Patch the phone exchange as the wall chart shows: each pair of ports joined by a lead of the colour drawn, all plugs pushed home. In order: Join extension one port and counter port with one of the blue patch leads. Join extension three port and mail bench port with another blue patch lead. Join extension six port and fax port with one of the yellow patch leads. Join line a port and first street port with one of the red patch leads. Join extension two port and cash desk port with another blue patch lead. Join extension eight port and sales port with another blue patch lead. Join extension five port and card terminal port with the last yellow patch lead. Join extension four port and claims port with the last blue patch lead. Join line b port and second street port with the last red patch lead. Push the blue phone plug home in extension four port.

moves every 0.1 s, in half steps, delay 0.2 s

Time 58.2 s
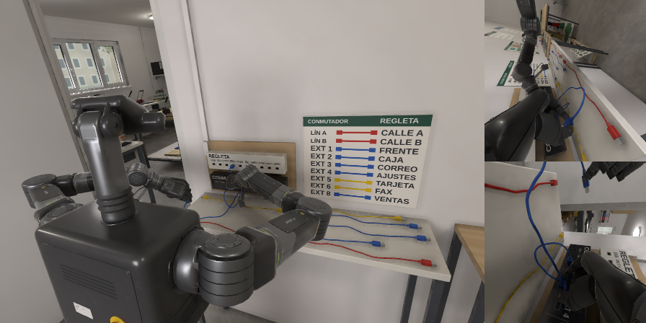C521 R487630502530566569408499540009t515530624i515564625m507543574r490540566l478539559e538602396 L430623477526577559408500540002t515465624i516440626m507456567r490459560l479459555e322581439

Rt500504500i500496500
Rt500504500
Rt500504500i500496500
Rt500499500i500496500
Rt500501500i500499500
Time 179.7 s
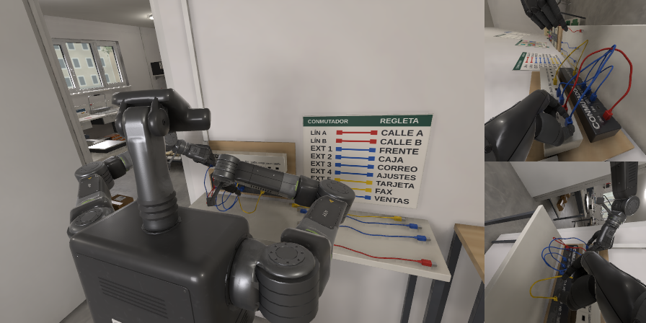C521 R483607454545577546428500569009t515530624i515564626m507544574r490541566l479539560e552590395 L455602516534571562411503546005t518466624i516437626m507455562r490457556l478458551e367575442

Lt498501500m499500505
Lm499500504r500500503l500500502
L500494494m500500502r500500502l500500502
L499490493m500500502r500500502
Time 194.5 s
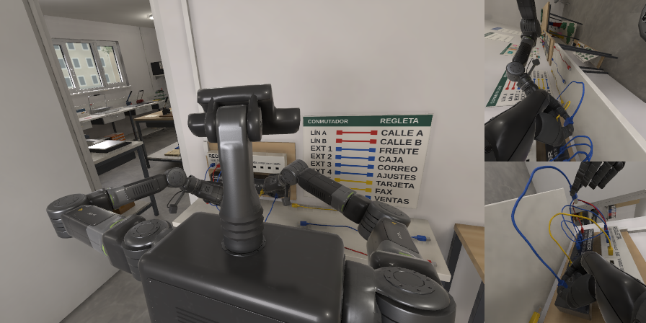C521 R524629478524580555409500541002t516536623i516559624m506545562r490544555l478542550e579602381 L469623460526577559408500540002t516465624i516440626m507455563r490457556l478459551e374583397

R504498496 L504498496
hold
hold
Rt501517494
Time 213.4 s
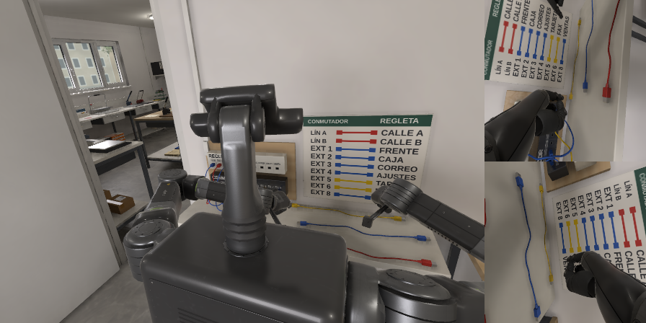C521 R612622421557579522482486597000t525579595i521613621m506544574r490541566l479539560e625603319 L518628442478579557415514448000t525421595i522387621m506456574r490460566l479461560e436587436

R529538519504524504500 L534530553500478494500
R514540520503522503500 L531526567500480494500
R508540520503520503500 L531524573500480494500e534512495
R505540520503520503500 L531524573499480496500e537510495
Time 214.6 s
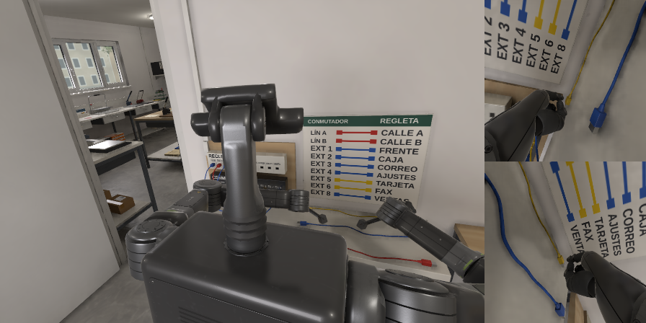C521 R628644429557582504523479595000t525579595i521613621m506544574r490541566l479539560e618615329 L536644470464582545445520419000t525421595i522387621m506456574r490460566l479461560e461597433

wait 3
L497498500
R497496500 L496498501
hold
hold
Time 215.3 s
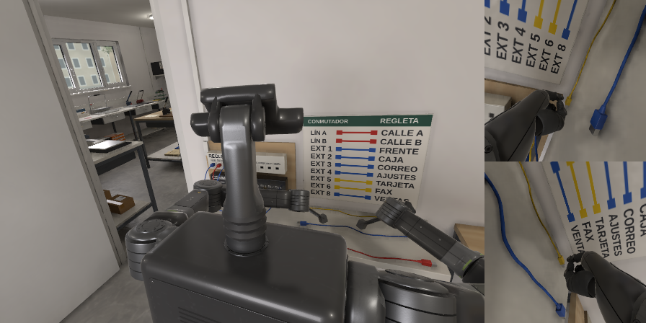C521 R628644429557582504524479595000t525579595i521613621m506544574r490541566l479539560e618615329 L536644470464582545445521419000t525421595i522387621m506456574r490460566l479461560e461597433

hold
R504502510 L504500510
R509506521 L509506521
R516512534 L515512536499500499500
R517516539 L513516540
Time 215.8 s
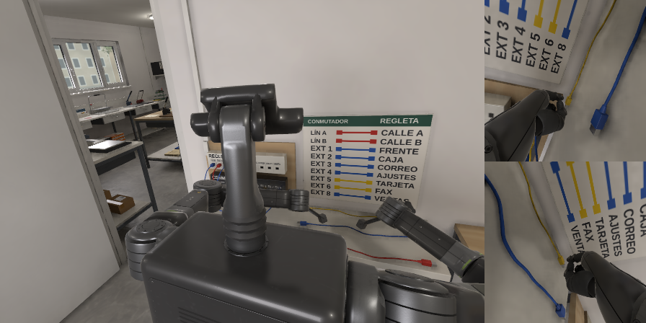C521 R628644430557582504524479595000t525579595i521613621m506544574r490541566l479539560e618615329 L536644471464582545445521419000t525421595i522387621m506456574r490460566l479461560e461597433

R512520530500500500500 L503520533
R503520511 L491522517501500499500
R496516493e502500496 L483518497
R489510483 L481510485
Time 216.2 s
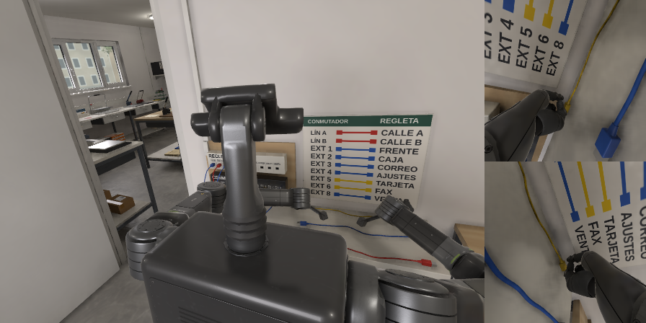C521 R632648437557582504524479595000t525579595i521613621m506544574r490541566l479539560e616617335 L539648479465582544445520419000t525421595i522387621m506456574r490460566l479461560e464599432

R488502476i501501500 L482504478
R487502471 L485502473i501500500e489498503
R487500469i502500500 L485500470
R485498470i503501500 L485496470i502502501
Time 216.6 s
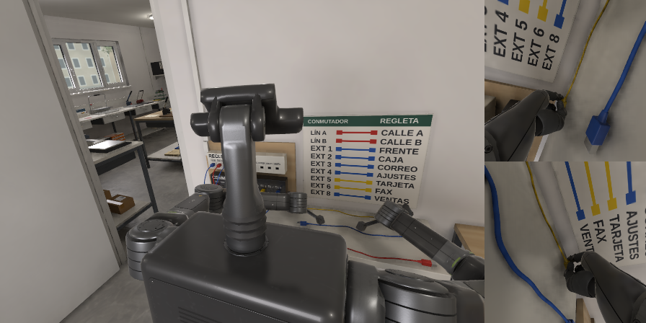C521 R631651435557582504524479595000t525579595i521613621m506544574r490541566l479539560e616617333 L536651477465582545445521419000t525421595i521387621m506456574r490460566l479461560e461601433

R488490476497500500500i504502499 L492488474i501503501
R490480484i503502499 L500478480i501504502
R497468494i501499500 L507470490i500502501
R497466500i498498501 L511468495i499499500
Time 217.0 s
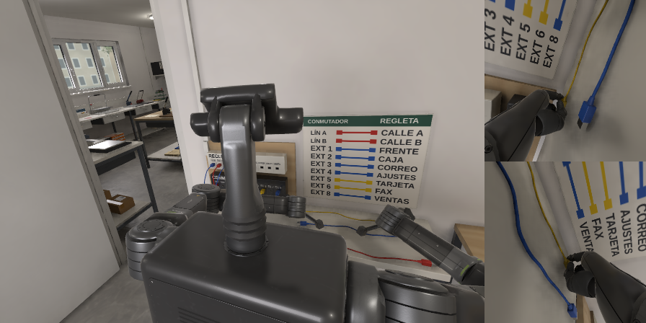C521 R629651429557582504524479595000t525579595i523615620m506544574r490541566l479539560e618617328 L534650471465582545445521419000t525421595i523387621m506456574r490460566l479461560e458601433

R499476501i497498501 L507478499i499498499
L501490499
R497496500
hold
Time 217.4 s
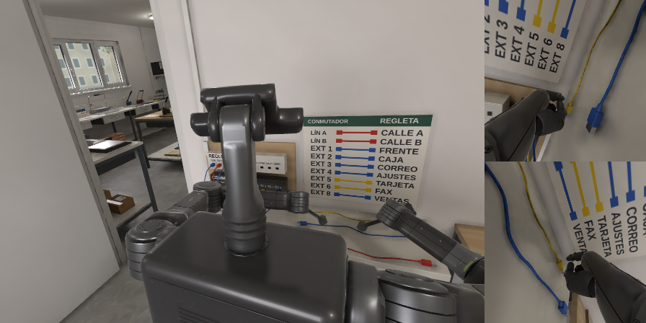C521 R628646428557582504524480595000t525579595i524614621m506544574r490541566l479539560e618615328 L536645470465582545445521419000t525421595i522389622m506456574r490460566l479461560e460599433

hold
R497496500500502500500t492460526i493487504 L500496500499498501500t492540526i493511503
R496494504497504500500t490448529i493482504 L501494501496496501500t490552529i493516503
R496490510493508501500i495482503 L503490506494492503500i495514502
R495486513490510504500i499485501 L503486509493488504500i499511500
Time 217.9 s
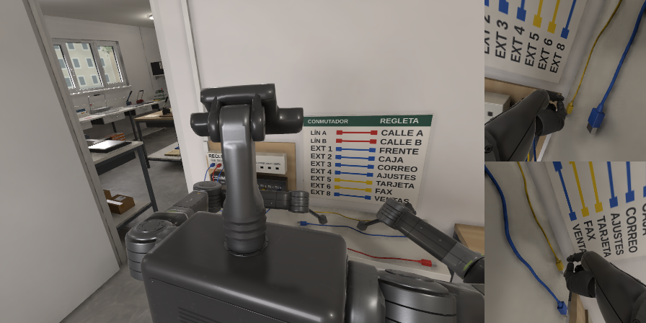C521 R628645429557582503524480595000t524574601i520611622m506544574r490541566l479539560e618615329 L536645470464582544446520419000t524427601i520391623m506456574r490460566l479461560e461598433

R493482515489512505500t499489501i500487500 L505484509489484505500t499512502i500511500
R493482515487514504500t500488500i500487500 L508484509489484505500t500510500i500513500
R493484515487514504500t500494500i500488500 L508482509489484505500t500504500i500512500
R493484515489514503500t500499500i500488500 L507484510489484505500t500498500i500511500
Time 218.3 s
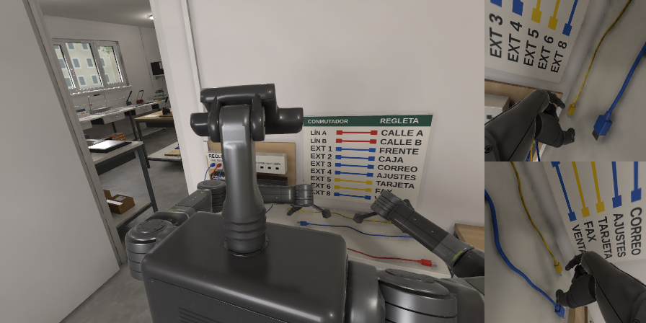C521 R628643431555584494531486594024t515527624i515588625m506544574r490541566l479539560e616614335 L537643471459584536452514413025t515473625i515410625m506456574r490460566l479461560e465597432

R493482515490514504500t500502500i500488500 L507484510489484505500t500497500i500512500
R494484517490514504500t500503500i500490500 L507484510490486504500t500496500i500512500
R497486517491510503500t500503500i500496500 L505486511493490504500t500496499i500504499
R500490517493506501500t500503500i500497500 L505490514494492503500t501483496i502513497m500500498r500500498l500500498
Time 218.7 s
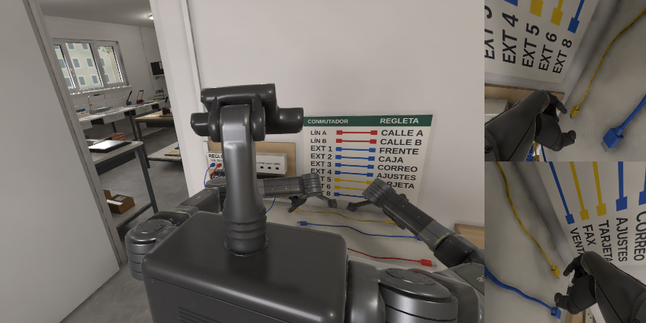C521 R627641433552584483539494592023t515522624i515575625m506544574r490541566l479539560e613612345 L538641473453584525461506408022t515476625i515423626m506456574r490460566l479461560e473595430

R502492517t500501500i499500500 L505496517t500498499i500504499m499500500r500501500l500501500
R505496517500502500500t500506499i500492499r500500499l500501499 L507496516t500490497i501513497m500500498r500500498l500500499
R505496517t500501500i500499500r500499500 L505498517t499508502i498495502m500500501r500500501l500500501
R505496517t500505499i501495499 L505496517i499495502
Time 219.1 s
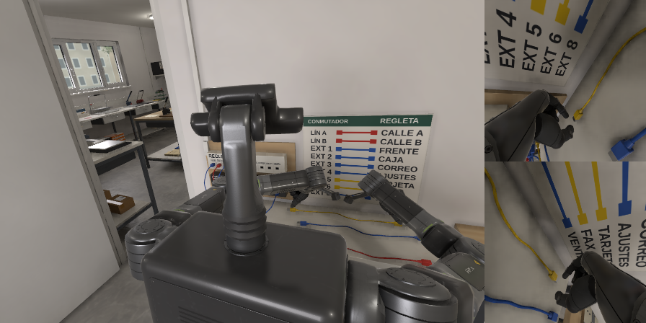C521 R627639437548584475545500589016t515525624i515568625m506544574r490541566l479539560e610610352 L540639476449584517467499405003t516465622i517438624m506457573r490460565l479461559e479593428

R504496513t500499501i500503501r500500501l500500501 L502498514
R503498509 L503498509
hold
hold
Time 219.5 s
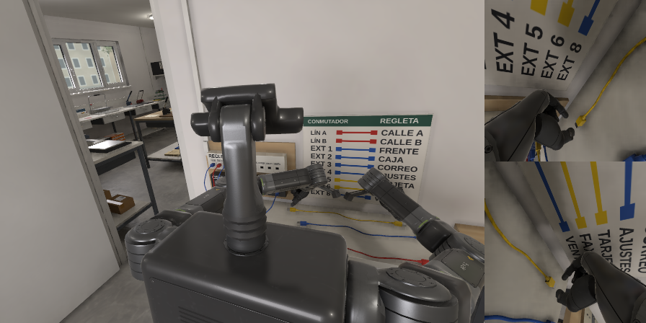C521 R628639440548584475546500589011t515528624i516564625m506544574r490540566l478539559e608610354 L542639479449584517467499405011t515471624i515434625m506457574r490460566l478461559e481593427

hold
hold
R497506500501500504500 L497506500500496497500
R496516501503500506500 L497516500499492493500
R494530500504500507500 L497530500499492490500e501512499
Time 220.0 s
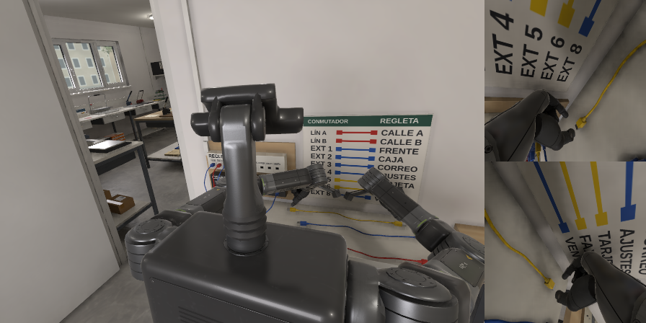C521 R629639441548584475546500589014t515527625i515566626m506544574r490540566l478539560e608610355 L542639480449584517467500406013t515473624i515434626m506457574r490460566l478461560e482593426

R494538500504500507500 L497538500497492491500
R497534500503500506500 L496536498
R497522500 L497524497500498497500
R497510500
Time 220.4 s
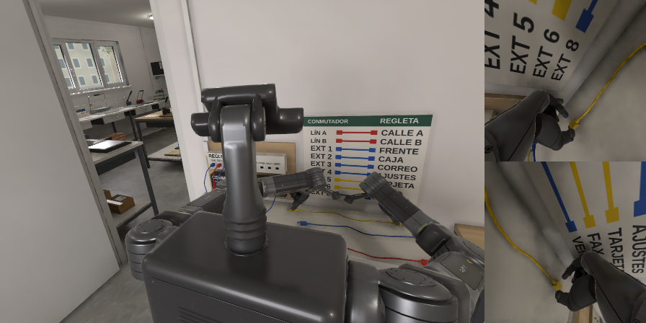C521 R628645442544587477546500589014t515527625i515566626m506544574r490540566l478539560e608612354 L542645480452587514472500404013t515473624i515434626m506457574r490460566l478461560e482595426

Ri500501500 L497504500
L497504500
Ri500501499
hold
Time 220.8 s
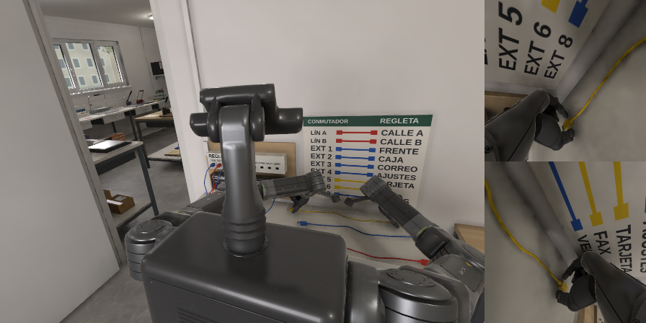C521 R628647442543587478546500589013t514527625i515566626m506544574r490540566l478539560e607613353 L542647480454587514473501404013t515473624i515433626m506457574r490460566l478461560e482597426

Rt501506500i500495500 Lt500495500i500506500
Ri501492501
Rt502507500i501491501 Lt501494500i501507500
Rt501506500 Lt501495500i501507499
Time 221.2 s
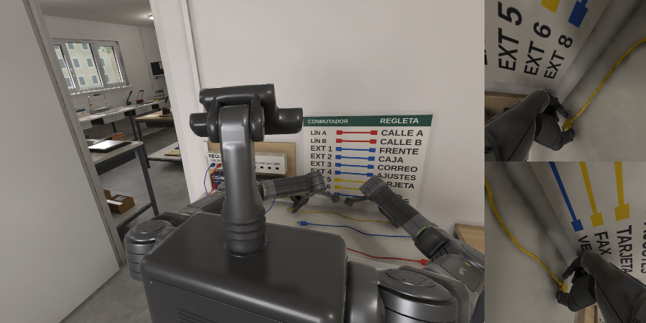C521 R628647442543587478546500589014t513527625i515566625m506544574r490540566l478539560e607613354 L542647480453587514473501404013t514473624i515434626m506457574r490460566l478461560e483597425

Rt501510497i502488496r500500499l501500499 Lt501496500
R499506493t503523491i505474489m500500497r500500497l501500497 Lt501494498i502511497
R497500494t501516495i503480493 L497496497t502482493i504523492m500500497r500500497l501500497
R496490496t501511497i502486496m500500497r500500497l501500497 L497486497t503478491i505526489
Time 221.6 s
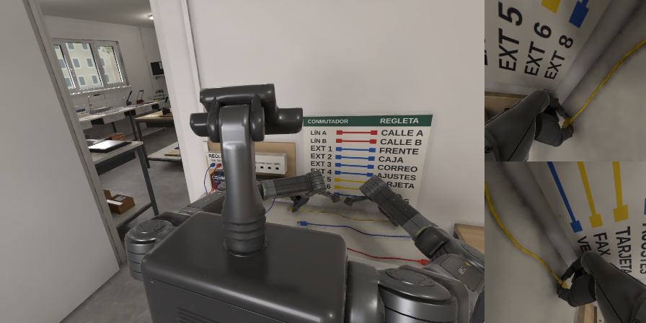C521 R628647443544587479545499589004t515534625i515563627m506544574r490540566l478539560e607613354 L542647480454587514473501404005t515467624i515438626m506457574r490460566l478461560e482597426

R494470497t501515495i503482494m500500497r500500497l501500497e506482503 L499472496t503478491m500500497r500500497
R493446496t501513496i502486495m500500497 L499460493t502484495i503516494m500500497r500500497l501500497
R488426490500498500500t501507498i501492498m500500497r500500497l500500498 L496456484500502500500t501492498i502510497m500500497r500500497
R482420478500496500500t501505499i501494499m500500497r499500497l500500498 L492456474500506500500i502509497m500500497
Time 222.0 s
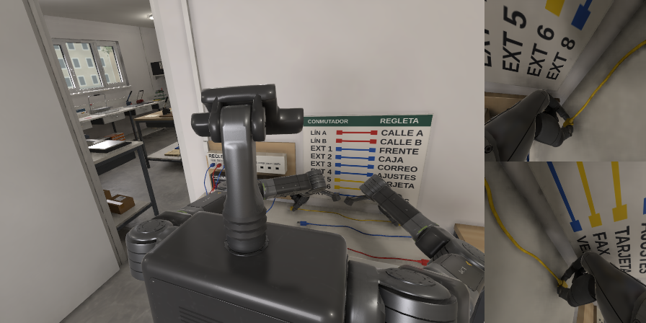C521 R628646442543587478546500589002t515535624i515560626m506544570r491540562l479539556e608612354 L543645480453587513473501404001t515465624i516442625m506456571r490460563l479461557e482596426

R478424463499488499500r499501498l500501499 L485462459501514501500i501509497m500500497r500500497l500500498
R470438445499478496500i501493498l500501500 L476468440503524503500i501508497m500500497l500500498e444488525
R461454427499468493500i501494498m500499501r500501501 L465474417503534506500t501490497i501509497m500500497r500499497e429490529
R453468410499460493500t501505498i501495498l500500501 L459476399504544507500t502489497i502510497m500500497l500499498e423492526
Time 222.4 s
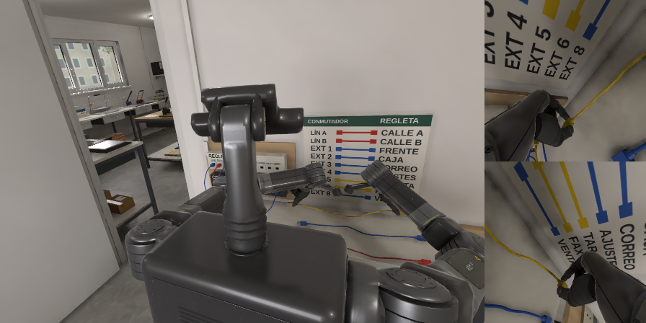C521 R625631438544587480542500591003t515535625i515560627m507544567r490540559l479540554e611607352 L542637475454587516469501405002t515466624i516441626m506456568r490460560l479461554e478593429

R449476400497456491500t500505499m500499502r500500502l500500502 L453480387504552507500t502487496i502513496e422496522
R447480398497452491500t500504499i500496499m500500502r500500502l500499502 L453480384504554507500t502485495i502515495m500499498r499499499e430492517
R444482404497452491500t500506499i500495499m500500502 L450480390503554509500t502484494i502517493l500499499
R441482415497452491500t501507498i501494498m500500501e525474407 L450480404503552509500m500499499r500498499
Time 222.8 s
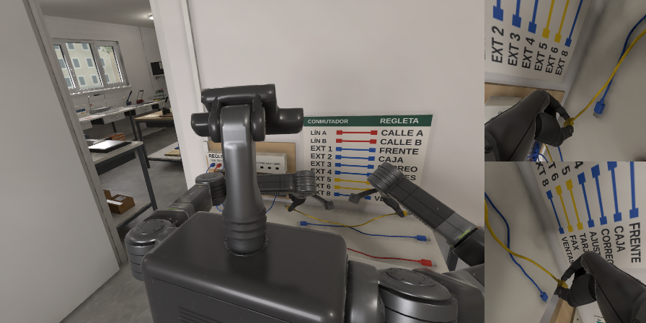C521 R617623422553584492517498598003t515534625i516560626m507544568r490541560l479540555e620607335 L535632457458585533442503418002t515466624i516441626m506456564r490459557l479460552e462591434

R428484439499452493500t501506498i501494498r500500499l501500499 L445476428504552507500t502486495i503515494
R413486470499452496500t501505499i501495499l501500500 L440472460506552506500t502484494i503515494r500498499l500499500
R397488502499452496500r500501500 L435470493504550504500t502482493i503517493
R383486528500450494500t501508498i501492498m500500499 L430466519504550504500t502481493i503519493
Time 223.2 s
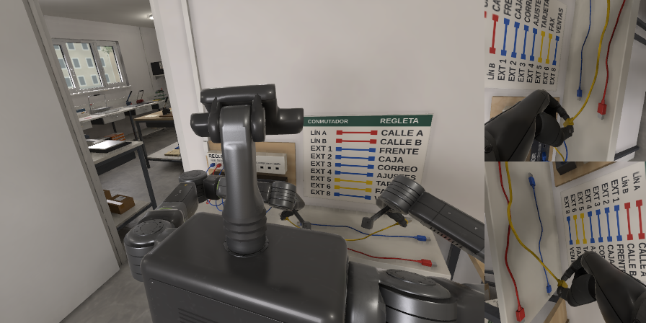C521 R605620406558581511483499599002t515535625i516560626m507543570r490541562l478540556e625602317 L525628438469581550416502445002t515466624i516442625m507455563r490458556l478459551e449588436

R376488541503450494500t501506498i501493498r500501500l500500499 L428464535504550502500t502480493i503520492
R377490545503452494500t500505498i500494498r500500499 L430464539504548502500i503521491e346476454
R380492545503456497500t500504499i501495499 L431470541504546502500t503481493i502520491e359480441
R381498544501458499500m500500501r500499501l500500501 L435476542506542500500t503482493i503519492e381488436
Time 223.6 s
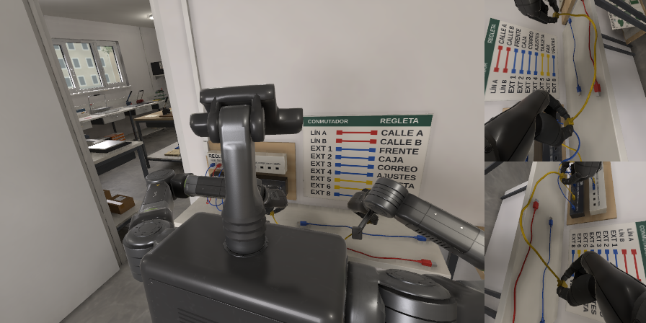C521 R583617410554578531451500587002t516535625i516560626m507544569r490541562l479540556e623605326 L513621440487578561402501478002t515465624i518441626m507455563r490457556l478458551e421585433

R384504544501462499500 L441488545504538499500t503483494i503518493e398496437
R389510545501466499500 L446498548501534499500
R390514547501468501500t500504499i500496499m500500501l500500501 L448504552501530499500
R390518547501470501500m500500501r500500501e444510572 L449508554503530500500
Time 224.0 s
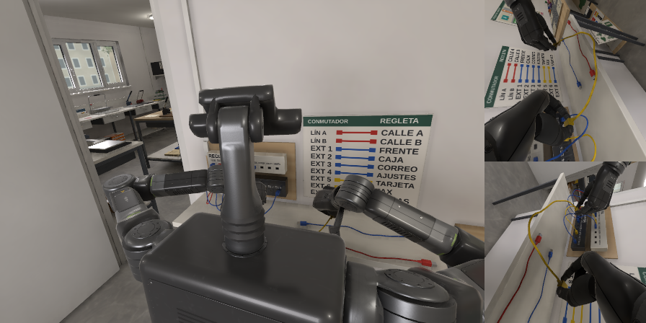C521 R558617420544577546427501569003t515534625i516560627m507543569r490541562l479540556e615608344 L500617449505576564400500508002t515465624i518442626m507455563r490457556l478458551e396582421

R394516543501472501500t500503499m500500502l501500501 L453510553504528499500
R403514540500474500500r500500501 L459510553504526499500t502484494i503517493
R419512533500478500500r500500501l500500501 L473514556503522500500
R443508524501484501500l500500501 L493516559503516500500t501489497i502511496
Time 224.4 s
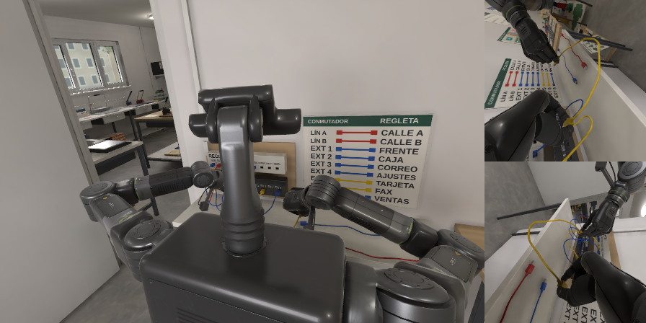C521 R535621431534577555415500552003t515534625i515560627m507543571r490541563l478539557e604610360 L490619460519575563404501528002t516465624i516442625m507455563r490457556l478458551e386582413

R467504512501490501500m500500501 L514522564503510500500t500493498i501509497
R489502503r500500501 L531526567t500492498
R499498499501498501500 L538530569500502500500i502510497
L538526563t501489497i502512496e557512542
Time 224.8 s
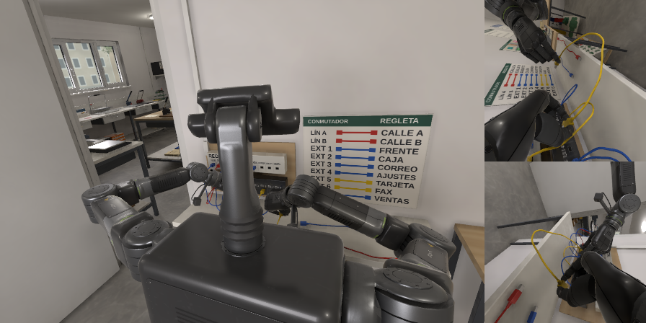C521 R521623437527577558409501541003t515534625i515560627m507543572r490541564l479539558e596611367 L488623473527574561408501539003t515466624i516442625m507455563r490457556l478458551e388584415

L531522553t501491497i502510497e549508534
R500498497 L525514537t501490497i502511497
L515508522t500491497i501509497
L508500512
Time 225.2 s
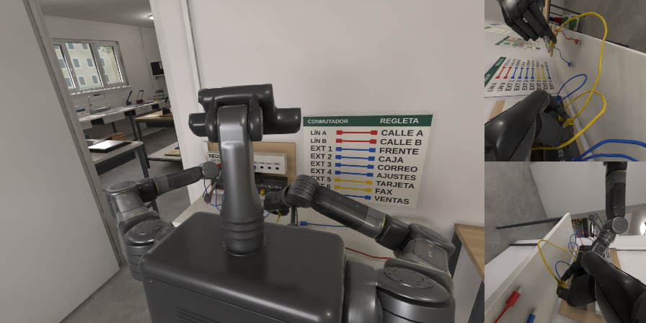C521 R521623437526577559409500540003t515534625i515560627m507543573r490541564l479539558e596611367 L495628486528575561409501541003t515466624i516442625m507455563r490457556l478458551e399587423

Lt501492498
hold
Lt501491498
hold
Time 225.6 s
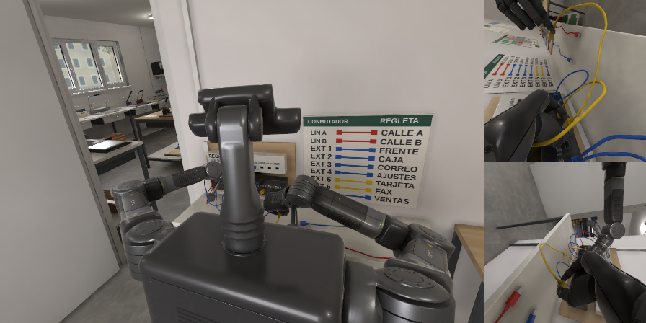C521 R521623437526577559409500540003t515534625i515560627m507543573r490541564l479539558e596611367 L497630490528574561409501540003t515466624i516442625m507455563r490457556l478458551e402588425

hold
hold
L503498497
R504498496 L504498496
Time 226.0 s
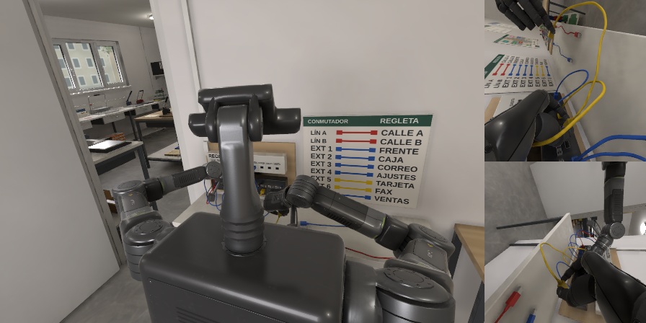C521 R521623437526577559409500540003t515534625i515560627m507543573r490541564l479539558e596611367 L497630490528574561409501540003t515467624i516442625m507455563r490457556l478458551e402588425

hold
hold
Lt500492498i501508498m500500501r500500501
hold
hold
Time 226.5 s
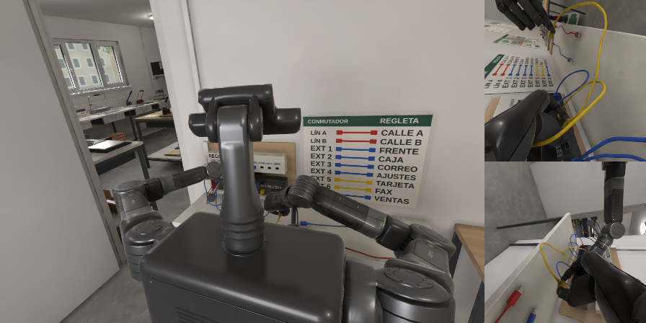C521 R521623437526577559409500540003t515534625i515560627m507543573r490541564l479539558e596611367 L497630489528574561408501540003t515467624i516442625m507455563r490457556l478458551e402588425

L506496500496500501500t501488497i502513496r500501501l501501501
L510496502491500503500t502483495i503517494
L515496505489498503500t502483494i503518493r500500499
L515498507490498501500t502482494m500500499l500499499
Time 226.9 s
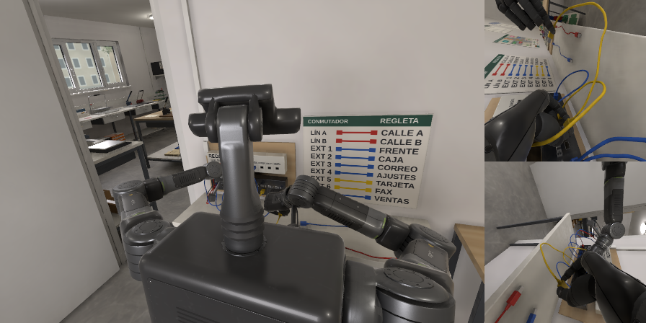C521 R521623437526577559409500540003t515534625i515560627m507543573r490541564l479539558e596611367 L498630490527575560408501540003t515466624i516442626m507455564r490457557l478458551e402588425

L514498509i503518493
L511500509
L510500510t502479492i504521491
L510498510500502500500t503476490i505525489
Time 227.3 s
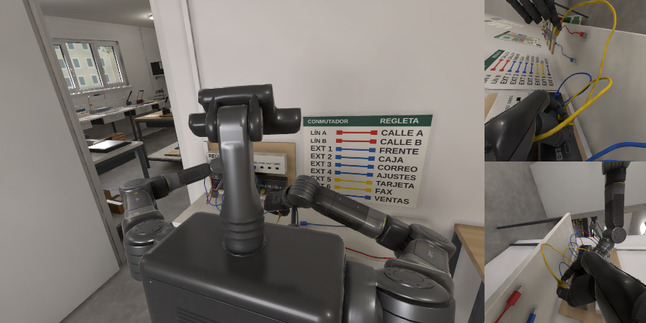C521 R521623437526577559409500540003t515534625i515560627m507543573r490541564l479539558e596611367 L500630491527579556408503540002t515466624i516442626m507455563r490457556l478458551e407588427

L505494509504504499500t503473489i505528487
L501492510507506499500t503470487i506531485
L500490511506506497500t503467484i507533482
L500490511506506497500t503465483i507535481
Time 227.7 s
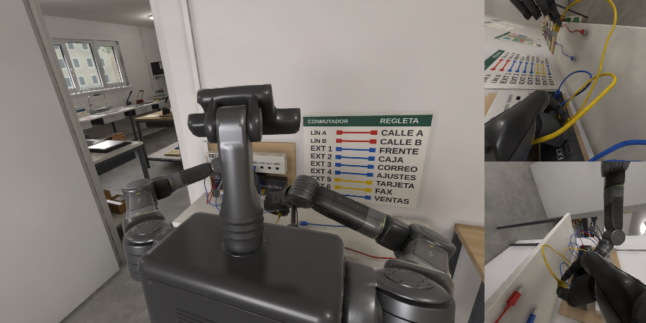C521 R521623437526577559409500540003t515534625i515560627m507543573r490541564l479539558e596611367 L501630492528578556409503541002t516466624i516442626m507455563r490457556l478458551e408589428

hold
hold
hold
L503492509503500497500
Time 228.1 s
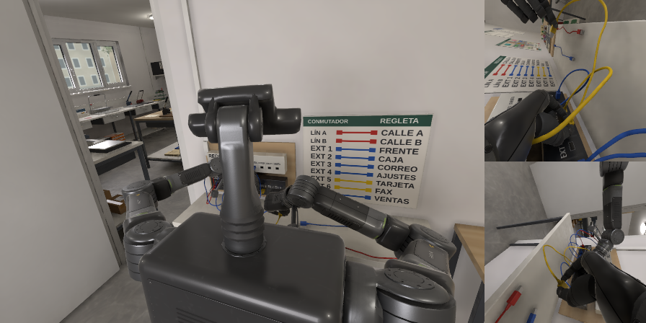C521 R521623437526577559409500540003t515534625i515560627m507543573r490541564l479539558e596611367 L501629494532575559411502545001t516465624i516442626m507455563r490457556l478458551e408590428

L503494511509500495500
R501500499 L504496516512498492500
L507496519514498492500
L507498521513498493500
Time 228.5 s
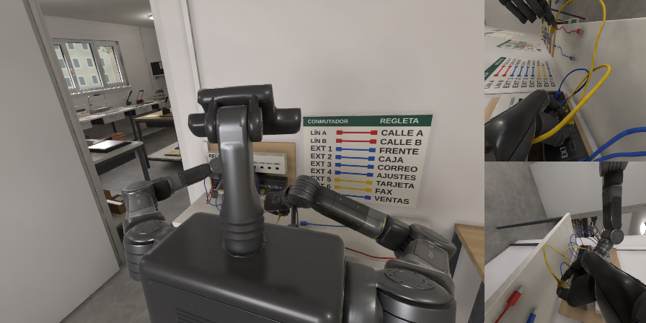C521 R521623436526577559409500540003t515534625i515560627m507543573r490541564l479539558e596611367 L502629494533573560411502546001t517465624i516442626m507455563r490457556l478458551e408591428

L507498521509500495500
hold
L505498517
L505498517
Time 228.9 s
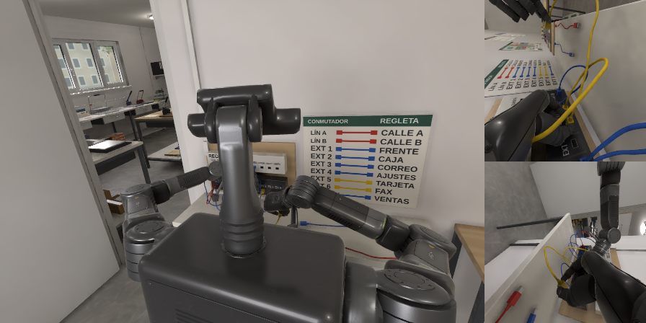C521 R521623436526576559409500540003t515534625i515560627m507543573r490541564l479539558e596611367 L502629496536567565411503546001t518464624i516442626m507455563r490457556l478458551e407593427

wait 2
L504498510t501469486i507532483m500500501l500500501
L503496503t499483493i503518492m500500502r500501502l501502502
L501496499t497499499i500501498m500501506r500502507l501503507e492488497
L500496492t497505500i500494499m500501510r500502506l501502507e492490497
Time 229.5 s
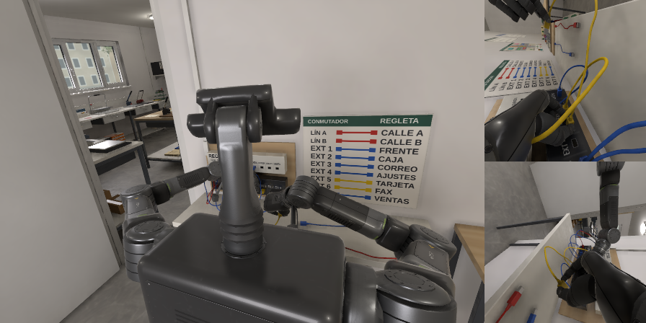C521 R521623436526576559409500540003t515534625i515560627m507543573r490541564l479539558e596611367 L502629496536566566411503546001t518465624i516442626m507455563r490457556l478458551e407593427

Lt497505501l500501507
L502494493t497505500i499494500r500500502l500500504
Lt499502500i499495501m499500502r500500502l500500503
Ll500500502
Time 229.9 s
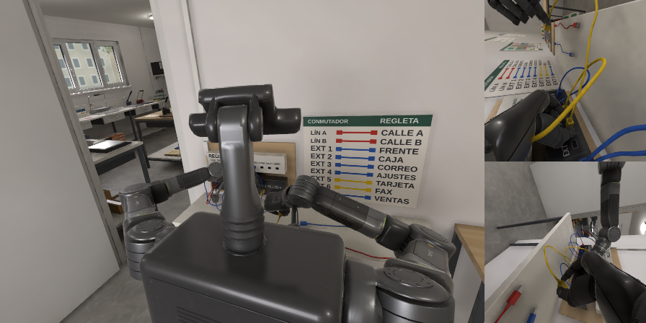C521 R522623437526577559409500541003t515534625i515560627m507543573r490541564l479539558e596611367 L502629495536566566411503546006t516469624i516439625m507456572r490459562l479461558e405592427

Lt500499500i499496501r500500502
hold
Ll501500500
L502494496
L499490493l501500499
